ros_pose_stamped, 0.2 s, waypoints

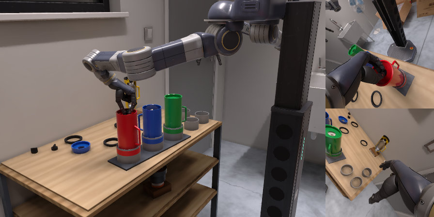R 396 -308 348, -2 -2 -100, 93 37 -2, 96, tips 15 -12 123, 24 106 124, 6 107 125, -10 40 66, -22 40 59. L 447 313 234, -2 3 -100, 60 80 1, 4, tips 16 -38 124, 25 -59 126, 7 -55 124, -10 -43 56, -22 -42 51. Base. Camera -345 1141 615, 56 -77 -31, -81 -59 -1
right_pose: {position: {x: 0.3959, y: -0.3077, z: 0.3476}, orientation: {x: -0.559, y: -0.829, z: 0.012, w: 0.003}}
right_gripper: {position: 0.0960}
right_thumb: {thumb_x: 0.0147, thumb_y: -0.0120, thumb_z: 0.1230}
right_index: {index_x: 0.0242, index_y: 0.1055, index_z: 0.1238}
right_middle: {middle_x: 0.0064, middle_y: 0.1069, middle_z: 0.1250}
right_ring: {ring_x: -0.0103, ring_y: 0.0400, ring_z: 0.0658}
right_little: {little_x: -0.0218, little_y: 0.0396, little_z: 0.0591}
left_pose: {position: {x: 0.4468, y: 0.3131, z: 0.2341}, orientation: {x: -0.317, y: -0.948, z: -0.012, w: 0.013}}
left_gripper: {position: 0.0041}
left_thumb: {thumb_x: 0.0162, thumb_y: -0.0382, thumb_z: 0.1237}
left_index: {index_x: 0.0253, index_y: -0.0591, index_z: 0.1260}
left_middle: {middle_x: 0.0072, middle_y: -0.0553, middle_z: 0.1245}
left_ring: {ring_x: -0.0103, ring_y: -0.0427, ring_z: 0.0563}
left_little: {little_x: -0.0221, little_y: -0.0416, little_z: 0.0512}
base: {forward: 0.0000, left: 0.0000, turn_left: 0.000}

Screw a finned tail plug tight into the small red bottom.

right_pose: {position: {x: 0.3939, y: -0.3090, z: 0.3475}, orientation: {x: -0.559, y: -0.829, z: 0.011, w: 0.002}}
right_thumb: {thumb_x: 0.0144, thumb_y: -0.0117, thumb_z: 0.1231}
right_index: {index_x: 0.0248, index_y: 0.1061, index_z: 0.1237}
right_middle: {middle_x: 0.0073, middle_y: 0.1069, middle_z: 0.1247}
right_ring: {ring_x: -0.0104, ring_y: 0.0400, ring_z: 0.0658}
right_little: {little_x: -0.0216, little_y: 0.0396, little_z: 0.0591}
left_pose: {position: {x: 0.4448, y: 0.3125, z: 0.2349}, orientation: {x: -0.167, y: -0.986, z: -0.014, w: 0.009}}
left_gripper: {position: 0.0147}
left_thumb: {thumb_x: 0.0149, thumb_y: -0.0319, thumb_z: 0.1235}
left_index: {index_x: 0.0240, index_y: -0.0623, index_z: 0.1255}
left_middle: {middle_x: 0.0060, middle_y: -0.0606, middle_z: 0.1247}
left_ring: {ring_x: -0.0103, ring_y: -0.0410, ring_z: 0.0599}
left_little: {little_x: -0.0221, little_y: -0.0410, little_z: 0.0548}
base: {forward: 0.0001, left: 0.0002, turn_left: 0.001}
